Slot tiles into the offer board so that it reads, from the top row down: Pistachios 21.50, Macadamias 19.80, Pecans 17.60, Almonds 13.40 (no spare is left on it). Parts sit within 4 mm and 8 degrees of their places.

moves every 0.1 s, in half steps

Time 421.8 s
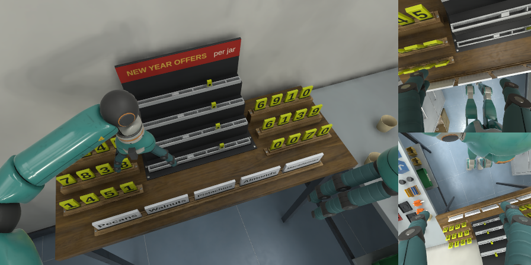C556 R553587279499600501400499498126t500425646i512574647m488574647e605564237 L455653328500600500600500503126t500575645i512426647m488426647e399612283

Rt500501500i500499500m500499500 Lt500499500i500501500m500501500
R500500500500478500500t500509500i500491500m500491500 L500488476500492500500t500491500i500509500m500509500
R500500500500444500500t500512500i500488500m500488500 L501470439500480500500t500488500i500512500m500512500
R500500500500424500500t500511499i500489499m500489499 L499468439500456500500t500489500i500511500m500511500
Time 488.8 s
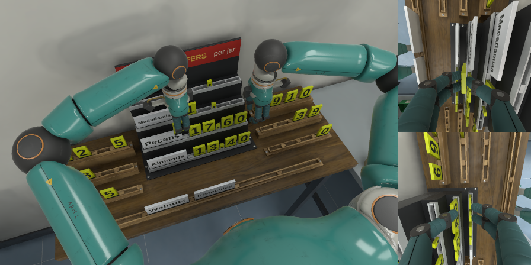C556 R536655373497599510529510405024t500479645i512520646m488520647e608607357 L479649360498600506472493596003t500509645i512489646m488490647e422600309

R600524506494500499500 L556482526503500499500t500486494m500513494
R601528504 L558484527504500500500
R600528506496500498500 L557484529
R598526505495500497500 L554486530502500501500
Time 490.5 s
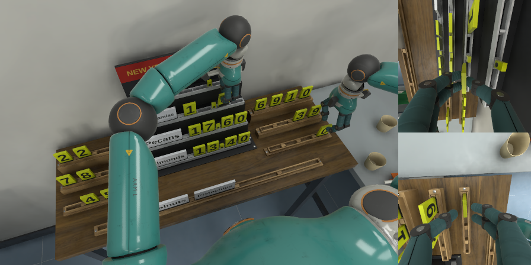C556 R600676377500600501528501404024t500479645i512520646m488520647e649607322 L512647384496599512472488595003t500509646i512489646m488490647e462600325

hold
L501498498
hold
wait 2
R502516501498500499500t500504500i500496500m500495500 L500508509497506501500
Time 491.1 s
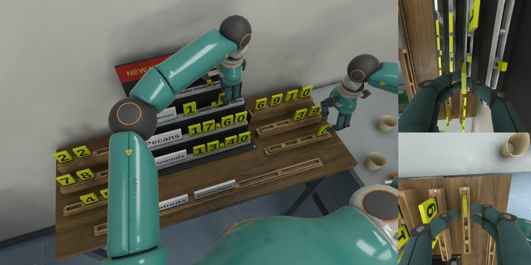C556 R600676377500600501528501404024t500479645i512520646m488520647e649607322 L512647383497599512472488595003t500509646i512489646m488490647e461600325

R503530499 L498514517497512501500
R501532498t500505500i500496500m500494500 L497518514
R498524499t500504500i500495500m500494500 L499518506
R500514500500498500500t500504500m500494500 L500518500
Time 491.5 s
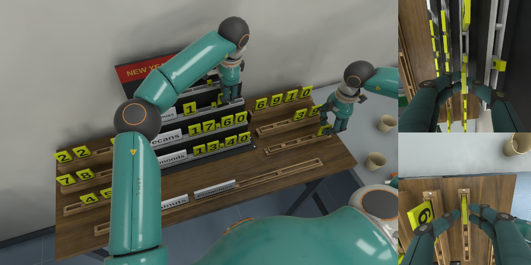C556 R600682377500600500528500404013t500484645i512515646m488514647e649608323 L512650386497599511477489597003t500509646i512489646m488490647e463602326

R500508500t500504500i500495500m500494500 L500518500503502499500
R500504500t500504500i500495500m500494500 L498516504510502503500
Rt500504500i500495500m500494499 L497514505518500505500
Rt500499500i500498500m500499499
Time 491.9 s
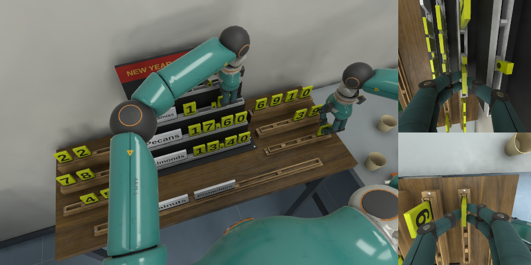C556 R600683377500600500529500404005t500487646i512511647m488509647e649608323 L512654387495598518478482596003t500510646i512489646m488490646e460603326

Rt500505497i500497498m500495497 L499502502504500500500
Rt500512495i500493497m500491496 L501502503502500501500
Rt500516493i500490495m500488495
R500496500 Lt500489495i500508497m500509496
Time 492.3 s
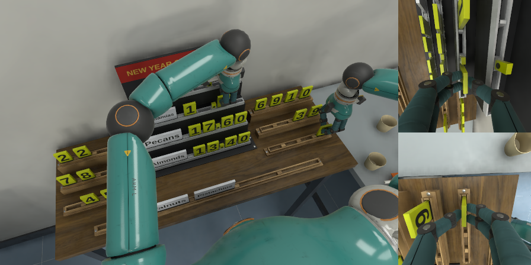C556 R600683377500600500529500404003t500489645i512510646m488508647e649609323 L511654387495598520478480595003t500510646i512489646m488491646e459603326

R500480500 Lt500496498i500503499m500503499
R497462501m500488495 Lt500501500i500499500m500499500
R479458503 L500500500t500502500i500498500m500498500
R455462504502500501500 Lt500503500i500496500m500497500
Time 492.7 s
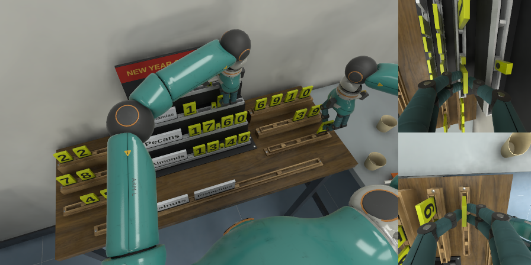C556 R599677377500600500529500404002t500489645i512510646m488508647e649608323 L512654387495598520478480595006t500512646i512488646m488489646e459603326

R438464507504500500500 L499500502t500503500i500496500m500496500
R430462510e472500542 L499494502t500509499i500491500m500491500
R426462510504500502500e464502549 L500474500t500507499i500494500m500493500
R425462511504500502500e465504547 L501456494i500497500
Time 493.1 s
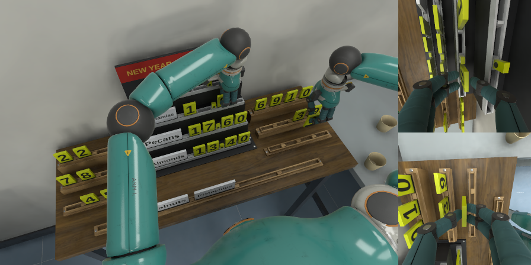C556 R584668379499600503529503404002t500489645i512510646m488508647e643609332 L511652387495598520478480595021t500519646i512481646m488482646e460602325

R429468511 L501460467497498501500i500500501e490470488
R427466512504500502500 L502476434494498499500i500500501e468470484
R425468511506500501500 L498496411492498498500
R425468511 L490514401492498498500
